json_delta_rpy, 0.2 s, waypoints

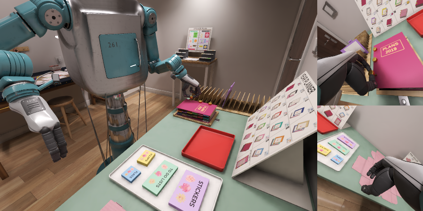R 396 -404 163, 0 0 -100, 100 0 0, 33, tips 15 23 124, 21 71 125, 4 71 125. L 351 276 67, 0 0 -100, -77 -64 0, 5, tips 18 -32 106, 19 -60 108, 7 -45 62. Base. Camera 794 -447 427, -63 64 -44, 72 69 -2

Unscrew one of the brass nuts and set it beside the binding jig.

{"right": {"position": {"x": 0.0, "y": 0.1, "z": 0.1}, "thumb": {"thumb_x": 0.3, "thumb_y": -0.4, "thumb_z": -0.1}, "index": {"index_x": 0.0, "index_y": 0.2, "index_z": 0.0}, "middle": {"middle_x": 0.0, "middle_y": 0.2, "middle_z": 0.1}}, "left": {"position": {"x": -7.7, "y": 10.5, "z": 1.0}, "rotation": {"roll": 0.0, "pitch": 0.0, "yaw": -9.0}, "grip": 0.00, "thumb": {"thumb_x": 0.9, "thumb_y": -7.4, "thumb_z": -4.1}, "index": {"index_x": 1.4, "index_y": 9.8, "index_z": -5.2}, "middle": {"middle_x": 0.0, "middle_y": 0.0, "middle_z": -0.1}}}
